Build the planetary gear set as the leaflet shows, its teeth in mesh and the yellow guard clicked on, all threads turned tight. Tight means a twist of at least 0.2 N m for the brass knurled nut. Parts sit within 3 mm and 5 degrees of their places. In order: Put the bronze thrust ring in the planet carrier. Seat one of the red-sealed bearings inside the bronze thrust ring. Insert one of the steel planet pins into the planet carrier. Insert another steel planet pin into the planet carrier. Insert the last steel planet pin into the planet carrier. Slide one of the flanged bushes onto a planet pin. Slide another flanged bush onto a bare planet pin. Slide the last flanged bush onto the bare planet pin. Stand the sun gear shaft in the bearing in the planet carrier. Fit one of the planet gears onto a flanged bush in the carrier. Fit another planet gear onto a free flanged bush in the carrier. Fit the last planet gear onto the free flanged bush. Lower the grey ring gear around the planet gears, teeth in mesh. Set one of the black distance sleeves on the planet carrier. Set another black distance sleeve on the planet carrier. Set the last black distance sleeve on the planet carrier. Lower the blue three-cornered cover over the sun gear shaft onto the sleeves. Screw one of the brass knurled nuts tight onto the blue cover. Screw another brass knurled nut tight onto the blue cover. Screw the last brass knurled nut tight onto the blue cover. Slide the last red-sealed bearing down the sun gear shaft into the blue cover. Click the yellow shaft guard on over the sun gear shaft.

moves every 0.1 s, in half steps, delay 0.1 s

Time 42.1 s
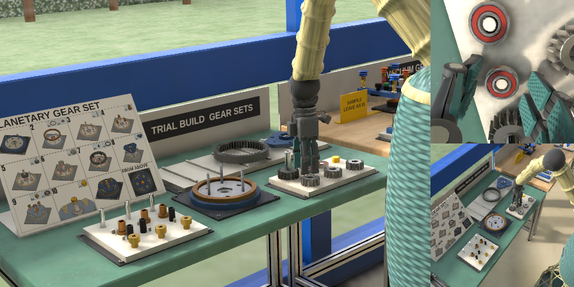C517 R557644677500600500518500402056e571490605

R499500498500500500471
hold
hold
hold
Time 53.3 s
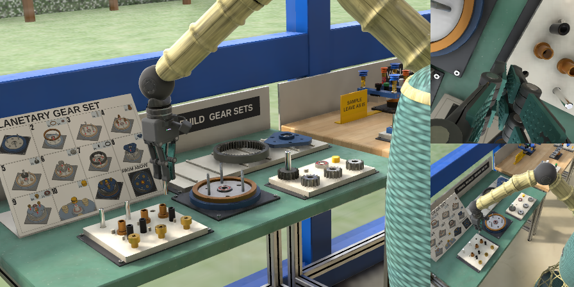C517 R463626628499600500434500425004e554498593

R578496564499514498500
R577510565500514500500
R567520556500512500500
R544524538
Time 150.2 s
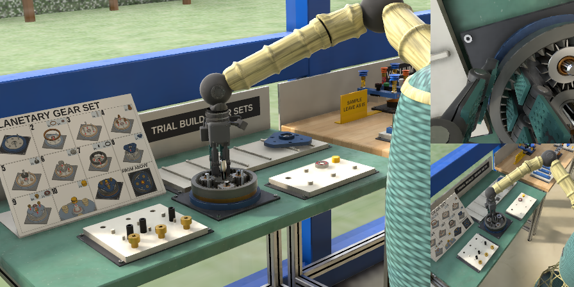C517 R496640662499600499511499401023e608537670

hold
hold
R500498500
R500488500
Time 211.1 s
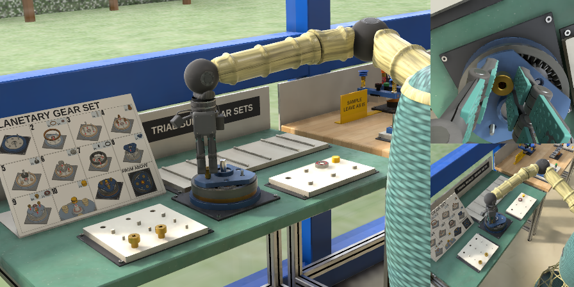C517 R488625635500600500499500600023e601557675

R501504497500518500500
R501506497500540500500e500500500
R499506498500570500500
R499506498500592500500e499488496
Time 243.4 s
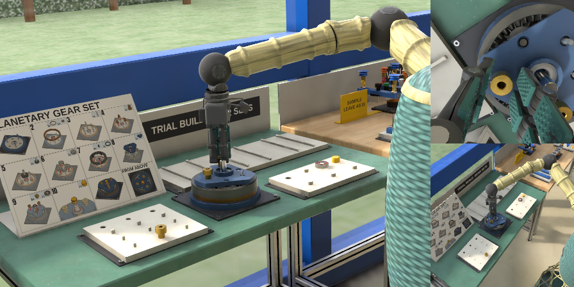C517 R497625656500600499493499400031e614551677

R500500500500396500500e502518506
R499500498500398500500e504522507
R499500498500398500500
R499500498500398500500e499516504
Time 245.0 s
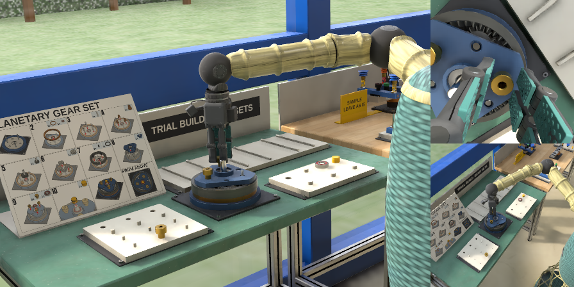C517 R497625656500600499524501597031e614563680

hold
R500500500500500500482
hold
hold
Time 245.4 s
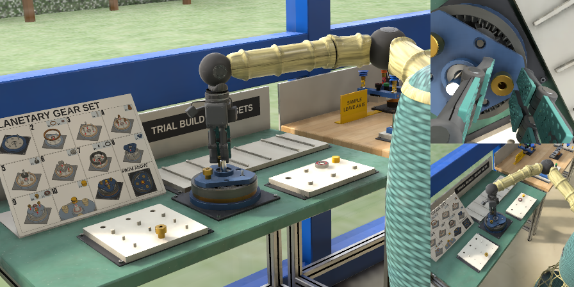C517 R497625656500600499517501599028e614564680

hold
R499500498500502500500
R499502498500514500500
R499504498500532500500
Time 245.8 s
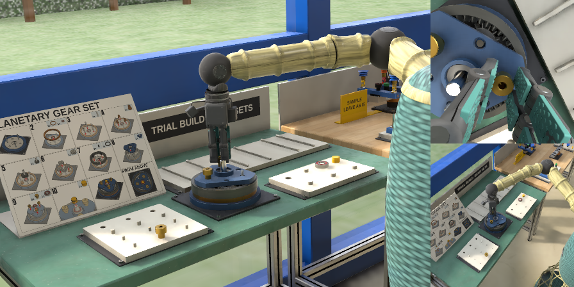C517 R497625656500600500519500598023e614564680

R499506498500562500500e502496499
R499506498500588500500
R499506498500600500500e499492498
R499506498500602500500
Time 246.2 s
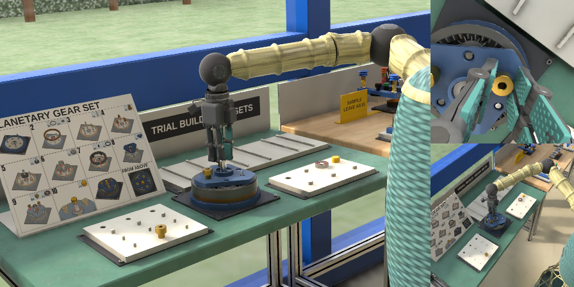C517 R497625656500600500564500577023e614562680

R499506498500604500500e499492498
R499506498500602500500
R499506498500604500500e497490497
R499506498500604500500
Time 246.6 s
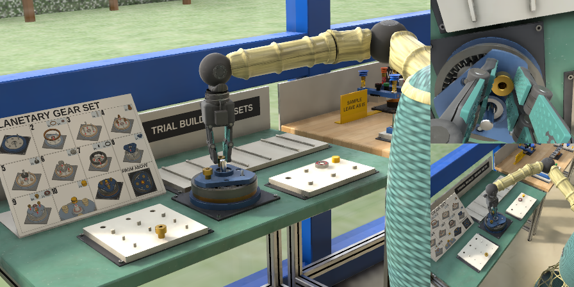C517 R497625656500600500599500511023e614559679

R499504498498604501500e501490497
R499504498500604500500
R499504498500604500500e499488496
R499504498500604500500
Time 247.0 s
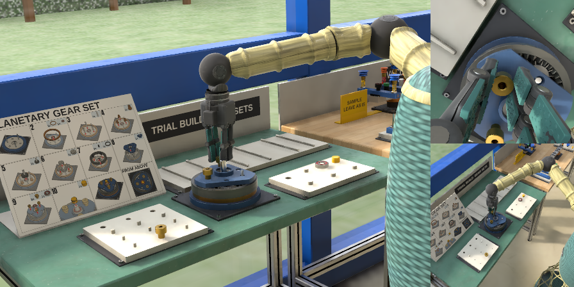C517 R497625656500600500579500439023e614556678

R499504498498604501500e499486496
R499504498500604500500e499486496
R499504498500604500500
R499504498500604500500e496486495
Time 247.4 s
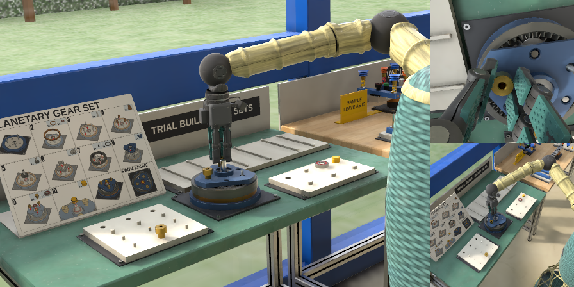C517 R497625656500600500514500401023e614553677

R499504498499604498500
R499504498498604501500e498484494
R499504498500604500500
R499504498500604500500e498484494
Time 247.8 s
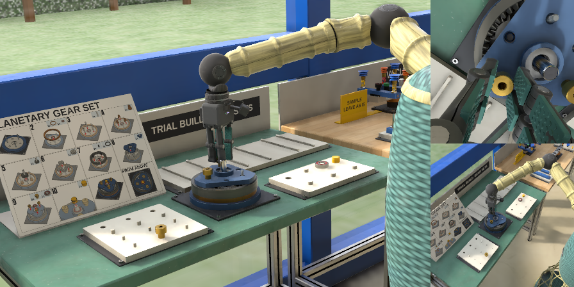C517 R497626656500600500440500420023e614549676

R499504498500602500500
R499504498498604501500e497482492
R499504498500604500500
R499504498500604500500e497478491
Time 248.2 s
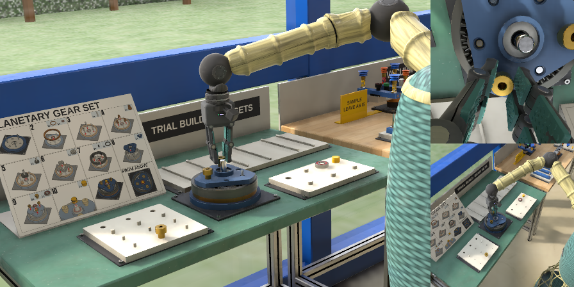C517 R497626656500600500401500485023e613544674

R499504498500602500500
R499504498500604500500e497478491
R499504498500604500500
R499504498498594501500e496478489
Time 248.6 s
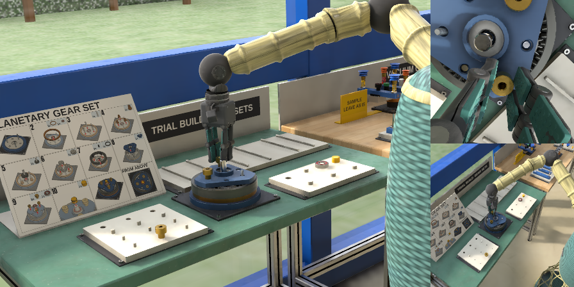C517 R497626656500600500419500558023e612539672

R499502498500578500500
R499502498500548500500e496490495
R499502498500520500500
hold
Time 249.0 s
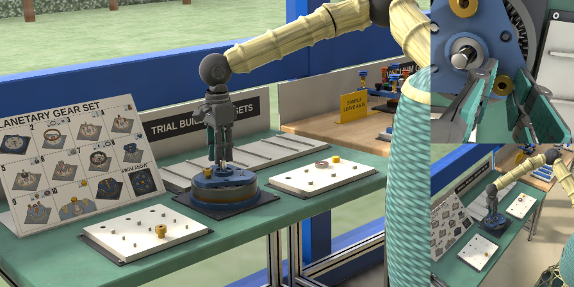C517 R497626656500600500455500589023e611534670

hold
R499500498500482500510
R499498498500462500508
R500498500500432500500e506522511
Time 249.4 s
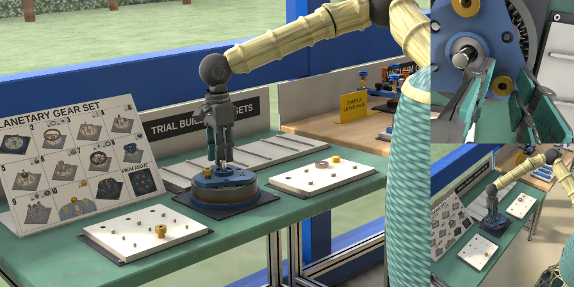C517 R497626655500600500448500585033e611534670

R500498500500408500500
R500500500500398500500e505532515
R500500500500396500500
R500500500500396500500e504528513
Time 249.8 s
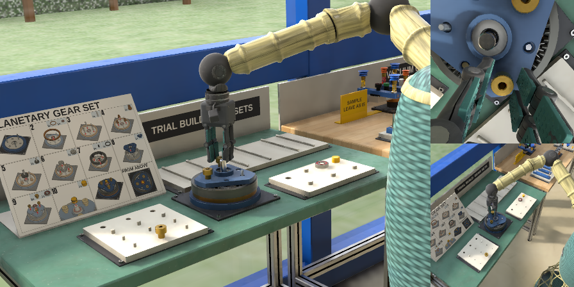C517 R497626656500600500406500534031e612539672

R499500498500396500500
R499500498500398500500e503526509
R499500498500396500500
R500500500500398500500e503524509
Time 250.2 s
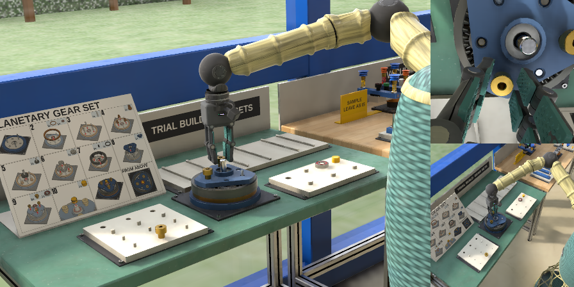C517 R497626656500600499409500459031e613545675

R500498500500398500500
R499500498500398500500e501524508
R499500498500398500500
R500500500500398500500e503522508
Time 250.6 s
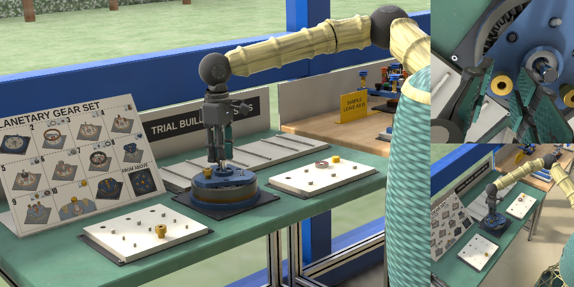C517 R497625655500600499463499407031e614549676

R500498500501398502500
R499500498500396500500e504520507
R499500496500396500500
R499502498500398500500e499518504
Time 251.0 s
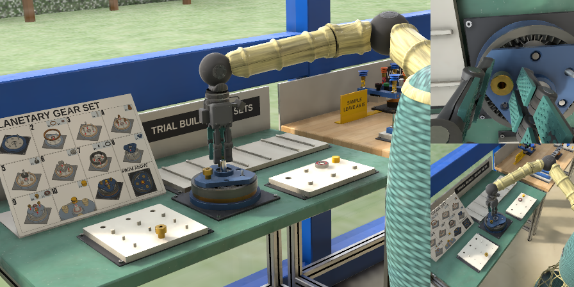C517 R497625656500600499539499408031e614553678

R500500500500400500500
R500500500500398500500e502518506
R499498498501398502500
R499500498501398502500e501514504
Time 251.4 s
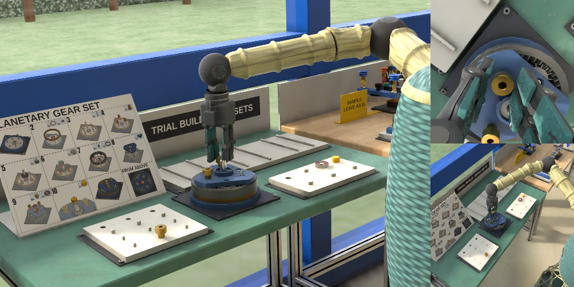C517 R497626656500600499592500461031e614557679

R500500500500398500500e501516504
R500500500500398500500e499518504
R500500500500398500500
R501500497500398500500e501516504
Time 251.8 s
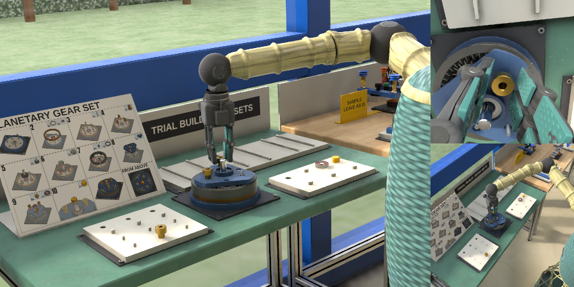C517 R497626656500600499593500536031e614560680

R499498498500398500500
R499500498500398500500e499514503
R499498498501408502500
R499500498501428502500e499514503
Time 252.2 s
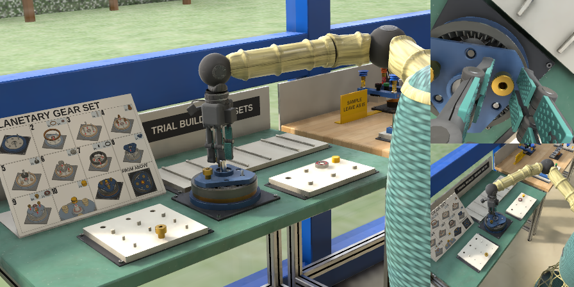C517 R497626656500600499543501590031e614563680

R500500500500456500500
R500502500500482500500
hold
R499498498500500500482
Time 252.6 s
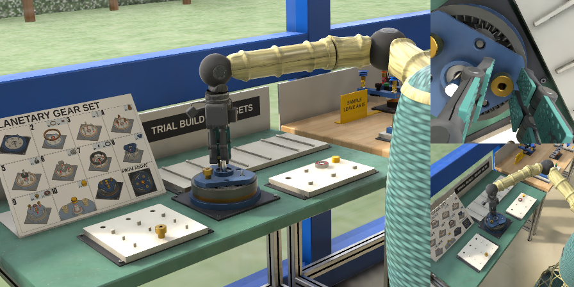C517 R497626656499600499517501599031e615565681

R499498498
hold
hold
hold
hold
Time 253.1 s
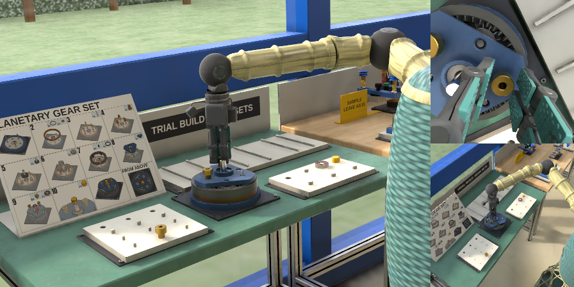C517 R497626656500600499517501599030e615565680

hold
hold
R499500498500502500500
R499502498500514500500
R499504498500530500500
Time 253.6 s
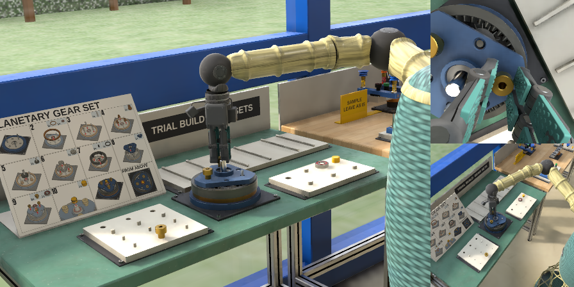C517 R497626656500600499519501598022e615565680

R499506498500556500500e497496499
R499506498499584498500
R499506498499600498500e499492498
R499506498500604500500
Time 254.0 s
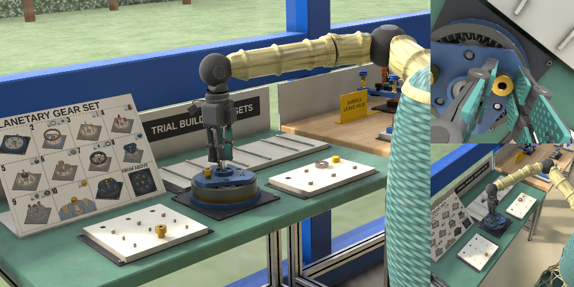C517 R497626656500600499563501578022e615563680

R499506498500602500500e499492498
R499506498499604498500
R499506498500604500500e499492498
R499504498500604500500
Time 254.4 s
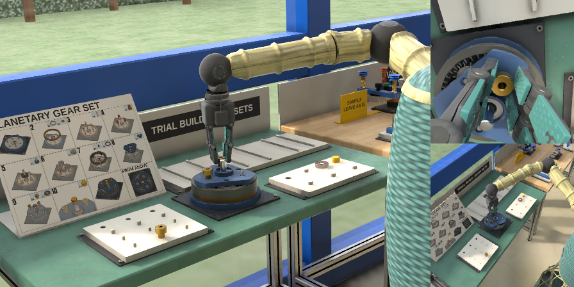C517 R497626656500600499599501512022e614560679

R499504498499604498500e499488496
R499504498499602498500
R499504498500602500500e499486496
R499504498500604500500
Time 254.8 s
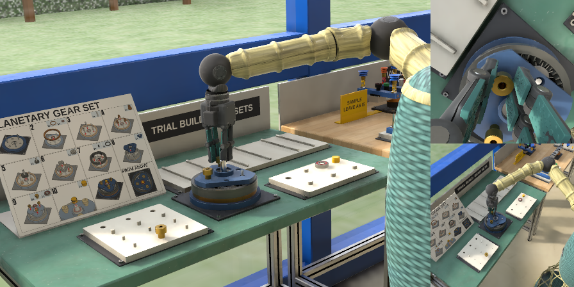C517 R497626656500600500580500440022e614557679

R499504498498604501500e499488496
R499504498500604500500
R499504498499602498500e499488496
R499504498498604501500
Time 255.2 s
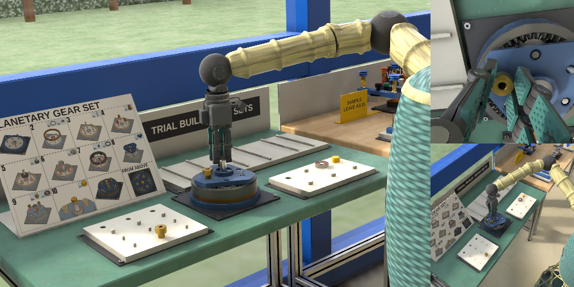C517 R497626656500600500515500401022e614553677

R499504498500602500500e499486496
R499504498499604498500
R499504498497602499500e498484494
R499504498500602500500e498486494
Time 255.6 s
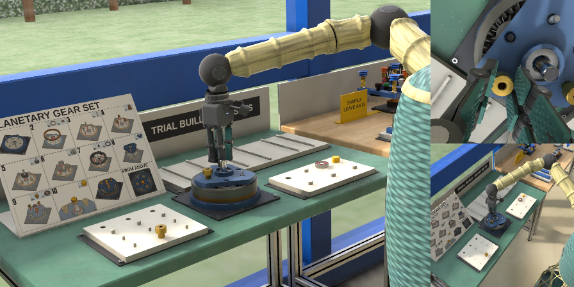C517 R497626656500600500442500419022e614549676

R499504498500604500500
R499504498498604501500e497480492
R499504498500604500500e497482492
R499504498500602500500
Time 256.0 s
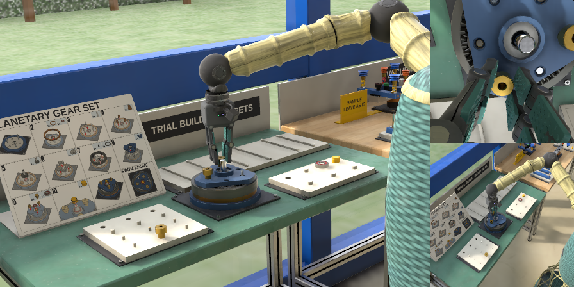C517 R497626656500600500402500482022e613545675

R499504498500602500500e497478491
R499504498500604500500
R499502498500606500500e496476489
R499502498500596500500
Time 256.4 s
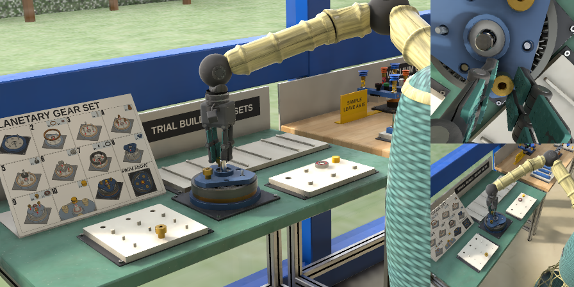C517 R497626656500600500418500557022e612539672

R499502498500578500500e495482491
R499502498500550500500
R499502498500522500500
hold
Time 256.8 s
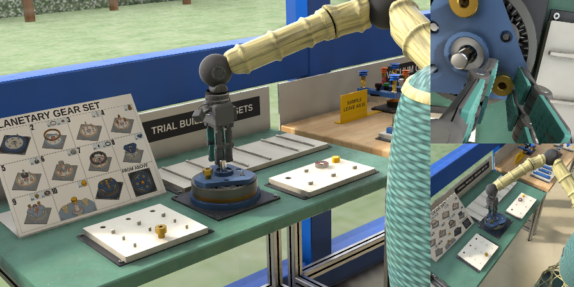C517 R497626656500600500454500589022e612535670

hold
R499500498500484500510
R499498498500464500509
R500498500500432500500e506522511
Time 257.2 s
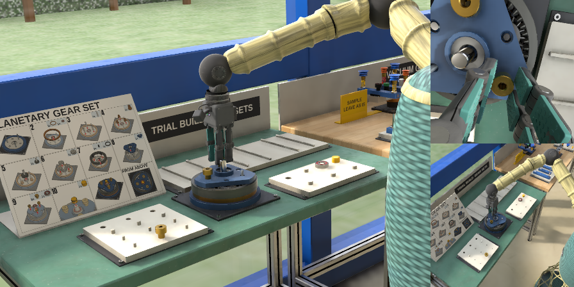C517 R497626655500600500448500585031e611535670

R500498500500406500500
R500500500500396500500e505532515
R499500498500398500500
R499500498500398500500e504528513
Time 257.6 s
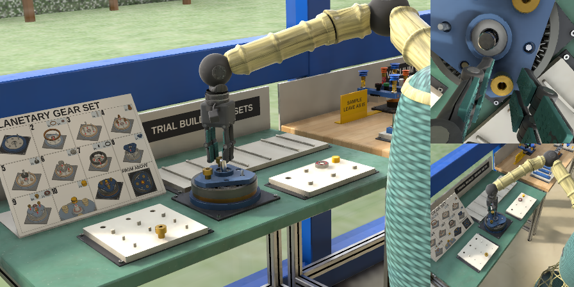C517 R497626656500600500406500534032e613540673

R500500500500398500500
R500500500500396500500e503524509
R499500498500396500500e503526509
R499500498500398500500
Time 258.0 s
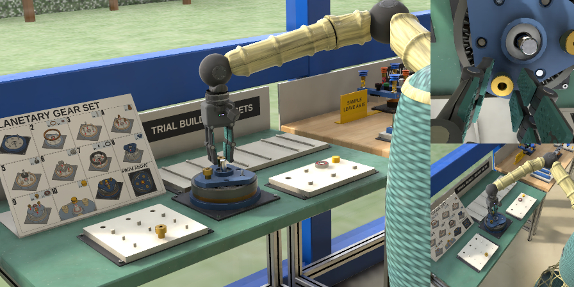C517 R497626656500600499409499458032e613545675

R500500500500398500500e503520508
R500498500500396500500e501524508
R500500500500398500500
R500502500500398500500e504520507
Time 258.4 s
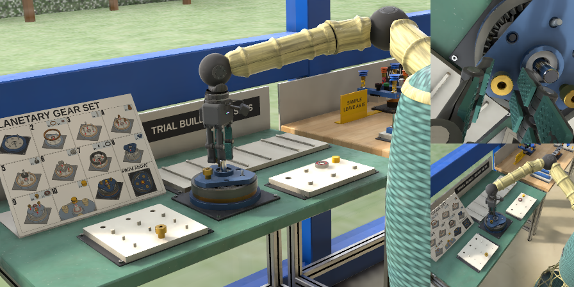C517 R497626656500600499464499407032e614550677

R499498498500398500500
R499500498500398500500e502518506
R499500496501398502500
R499500498500398500500e502520506
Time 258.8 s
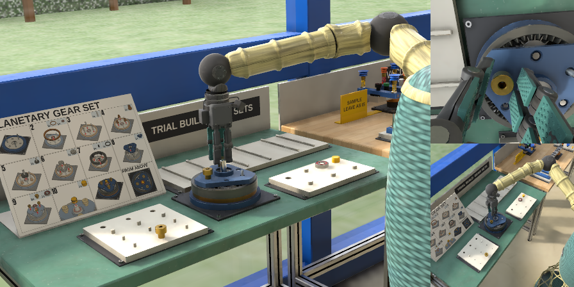C517 R497626656500600499538499408032e614554678

R500498500500396500500
R500500500500396500500e502518506
R499498498501398502500
R501500497500398500500e501516504
